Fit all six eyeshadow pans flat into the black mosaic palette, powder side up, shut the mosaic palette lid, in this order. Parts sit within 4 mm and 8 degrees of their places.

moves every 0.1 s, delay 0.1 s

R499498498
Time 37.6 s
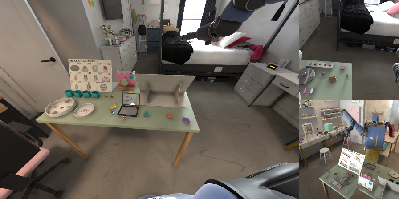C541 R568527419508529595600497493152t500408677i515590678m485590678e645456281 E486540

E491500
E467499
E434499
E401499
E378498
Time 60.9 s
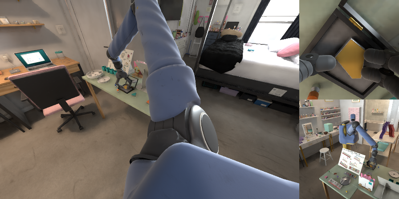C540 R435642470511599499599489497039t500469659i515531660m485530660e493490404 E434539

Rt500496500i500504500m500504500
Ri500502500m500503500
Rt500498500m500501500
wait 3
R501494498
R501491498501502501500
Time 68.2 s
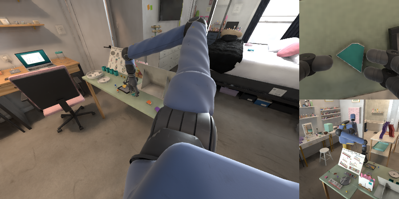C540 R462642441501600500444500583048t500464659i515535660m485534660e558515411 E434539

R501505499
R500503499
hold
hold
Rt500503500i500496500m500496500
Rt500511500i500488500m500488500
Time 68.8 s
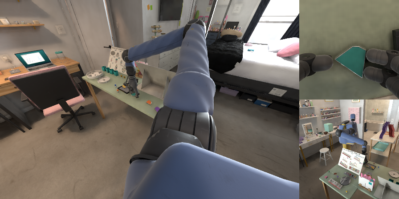C540 R462644441501600500444500583048t500464659i515535660m485534660e558517412 E434539

Ri500488500m500488500
Rt500502500i500500499m500500499
Rt500504497i500500498m500500498
R501501499499500500500i500500498
hold
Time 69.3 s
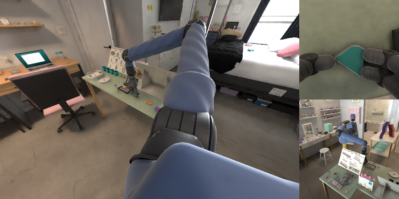C540 R462644441501600500444500583040t500468659i515530660m485530660e558517412 E434539

Ri500498500m500498500
Rt500504499
hold
Rt500506498i500496499m500496499
R501498499
R500490499500499500500
R498480502500497499500t500507497i500495499m500495499
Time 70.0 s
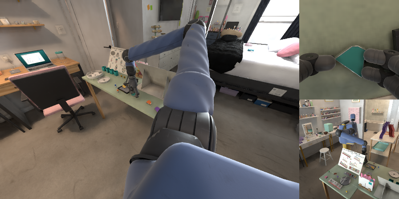C540 R462644441501600500444501583040t500468659i515531660m485531660e559517412 E434539

R493474509500488498500
R488474516499480497500
R484480521499478496500
R482487523499478496500e454474499
R482492525498477497500e451478499
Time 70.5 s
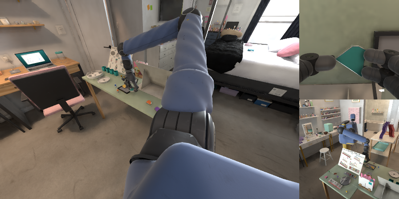C540 R457633448505600500425504566040t500469659i515531660m485531660e547505411 E434539

R481495526498477497500
R480498527499477497500
R481503526498477497500
R482507525498477497500
R486507519498482498500
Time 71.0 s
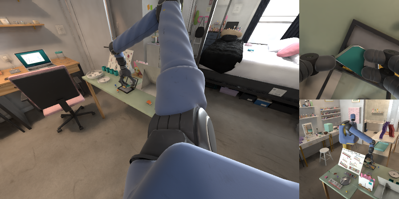C540 R446633463513599499404513526040t500469659i515531660m485531660e518495409 E434539

R491505512499488499500
R497501506500494500500
hold
R501498498
R501498498501500500500
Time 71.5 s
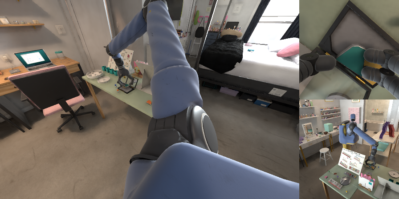C540 R442636470516599499401516506040t500469659i515531660m485531660e506496409 E434539

hold
R501499498501500501500
R505504496501501505500
R509509495501502509500
R508511496500501508500
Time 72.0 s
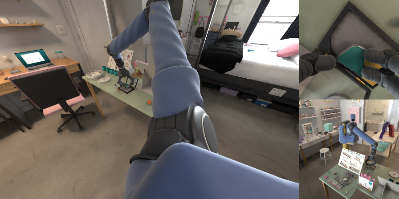C540 R443637469513599500401513506040t500469659i515531660m485531660e511496410 E434539

R503508497500500504500
R499505497
R499503498t500505498i500496499m500496499
R501501499t500502499i500499499m500499499
Rt500499500i500501500m500501500
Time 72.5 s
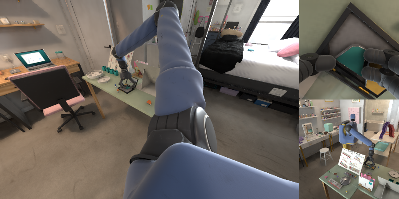C540 R444642468506600500400506507040t500469659i515531660m485531660e520501412 E434539

Rt500498500i500502500m500502500
Rt500497500i500503500m500503500
Rt500497500
Rm500503501
Rm500504501
hold
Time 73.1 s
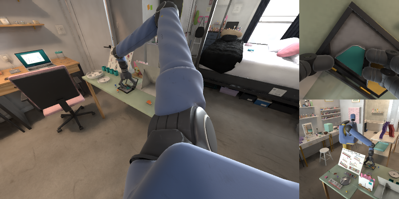C540 R444642468505600500400505507045t500465659i515534660m485533659e520501412 E434539

Rm500504502
hold
Rm500504502
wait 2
R501497499
R500496498500501500500
R495496495500507503500
R491497492501514507500m500498500
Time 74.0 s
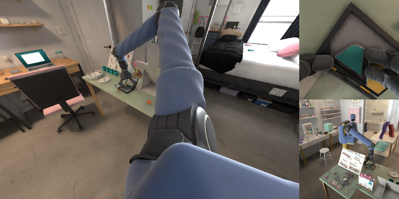C540 R443641468505600500401504509048t500465659i515534660m485537661e521501412 E434539

R490498490502517509500m500497499
R489499490502518509500
R490498491502515507500
R493499493502510505500
R496502496501505503500
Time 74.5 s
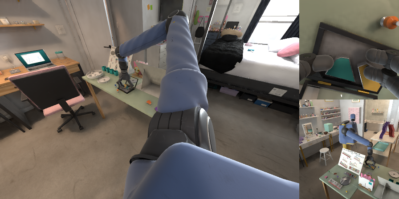C540 R437641463490599505409489540046t500465659i515534660m485534661e536510414 E434539

R499505498
R499502503
R499499507
R499499508
R499499507
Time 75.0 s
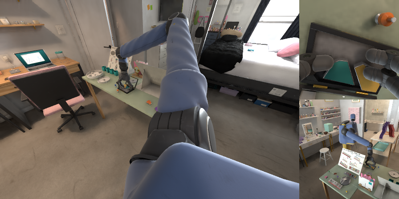C540 R436643465489599505409488541046t500465659i515534660m485533660e535511415 E434539

R499499505
R499498503
R499498503
R500499502
R500499501
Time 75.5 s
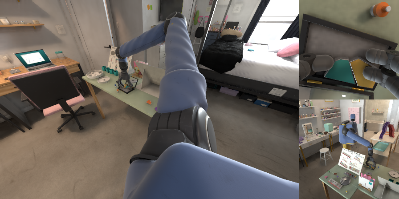C540 R435643469489599504409488541046t500465659i515534660m485533660e533510415 E434539

Rm500501501
hold
Rm500502501
hold
R501498500
R500498501
hold
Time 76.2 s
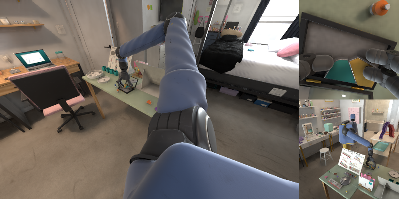C540 R435643469489599505409488541046t500465659i515534660m485534660e532511415 E434539

R500498500
R500496499
R501493497501500500500t500499500m500502501
R503488493503498500500m500501500
R505484490505495500500m500500499
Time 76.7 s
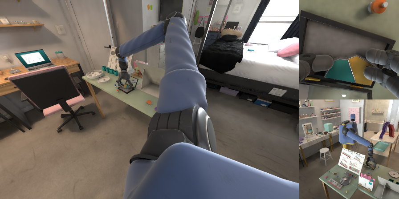C540 R435641469489599506409488540048t500464659i515534660m485535661e534509414 E434539

R509483488507488500500
R513484486510480499500t500499501i500502501m500500501e524492493
R516485484512476498500e521481488
R517485483514475497500i500501501e519477486
R518486482514474495500e521479486
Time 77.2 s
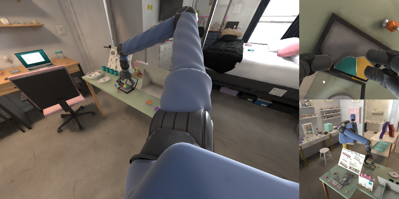C540 R441633462486597520401485506050t500463660i515535661m485535661e547500408 E434539

R519488481514474494500
R519490480515475493500
R520491480515475492500
R520493480515475491500
R519495480515476490500e506480486
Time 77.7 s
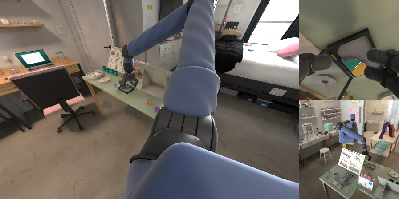C540 R450628454483591538409500460050t500463660i515535661m485535661e556491402 E434539

R520496479515477488500
R520496479514477487500
R520497479510476486500
R522498479506476484500
R521498480502476483500e503483487
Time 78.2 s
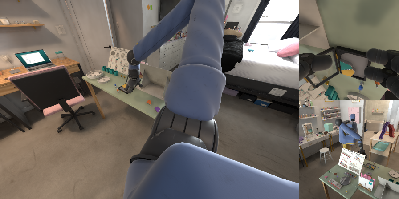C540 R461626444481583552440533427050t500463660i515535661m485535661e558480394 E434539

R520498480497476482500
R519498481494476483500
R520499481492475484500
R520499482491475485500
R519499482491475485500e499489491
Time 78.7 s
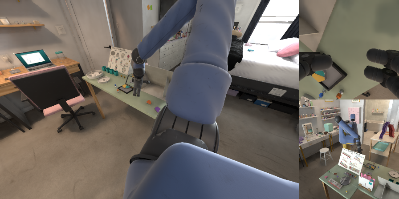C540 R474627432487591539499539408050t500463660i515535661m485535661e561469384 E434539

R519501482491474487500e497490492
R518502482490474488500
R519503482489474490500
R519504482489473491500
R519505483489472492500
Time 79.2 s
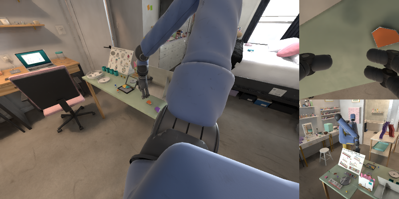C540 R484629423494598519547520414050t500463660i515535661m485535661e561464380 E434539

R519506483490472494500
R518507483492473495500e496499501
R517507483494474497500e496499501
R514506485496479498500e506506503
R511504489499485499500e510508503
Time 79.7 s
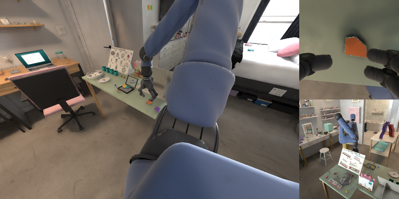C540 R494633413499600502586502449050t500463660i515535661m485535661e559462378 E434539

R506501494500491499500e504505503
Re500503503
hold
hold
R499505500t500501499i500500499m500500499
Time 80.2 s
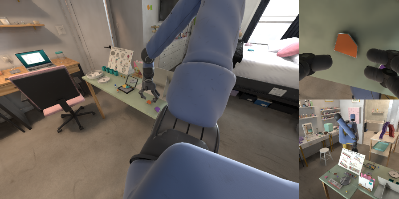C540 R497634411500600501593500463050t500463660i515535661m485535661e562463379 E434539

R497512500499500501500
R496515500
R496515500
R497512500
R499508499
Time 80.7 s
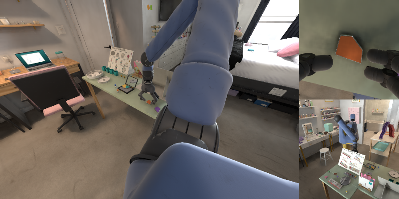C540 R495642411500600499593500463049t500464659i515535661m485535661e560470385 E434539

R500505498
R501503498
hold
hold
Rt500503500i500495500m500496500
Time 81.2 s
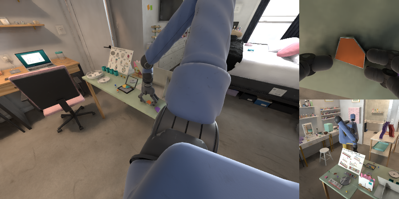C540 R495644411500600500593500463049t500464659i515535661m485535661e560472387 E434539

Rt500511500i500488500m500488500
hold
Rt500502499i500499499m500496499
Rt500504498i500498498m500499498
Rt500505497i500499498
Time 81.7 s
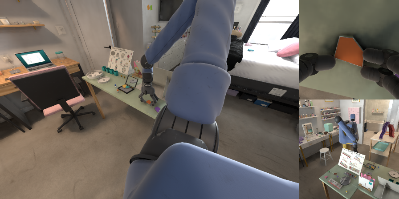C540 R495644411500600500593500463040t500467660i515530661m485529661e560472387 E434539

Ri500498499
Rm500498499
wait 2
R499489501
R496479504502501500500t500506498i500496499m500497499e498488491
R487472511507503502500e497485488
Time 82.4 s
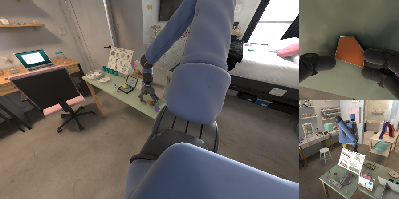C540 R494641412500600500593500462040t500469659i515531660m485531660e560468384 E434539

R478470519513504503500
R471472527519505505500
R466478532523506508500m500496499
R463485535522506510500t500506497i500495498m500495498
R462491536517505509500e487514518
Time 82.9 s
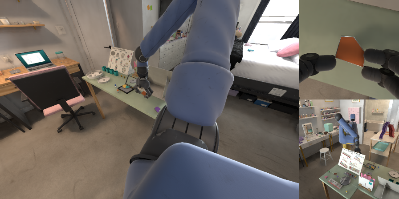C540 R479628427491595531588522457039t500469659i515531660m485531660e557465383 E434539

R461496538503505505500t500507497i500494498e479516522
R461499539489506501500
R467502534484505498500e477526528
R474504526485504497500e478528528
R478504523486503497500t500506497i500495498
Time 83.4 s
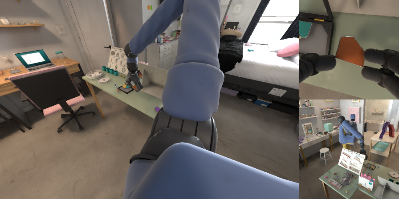C540 R459628447492597523582519446039t500469659i515531660m485531660e544475395 E434539

R479506522488503497500t500505498i500496499m500496499
R479510520490503497500e469530524
R480511519491503497500e475538526
R483511518493504498500e477535522
R485510514497503500500e478523515
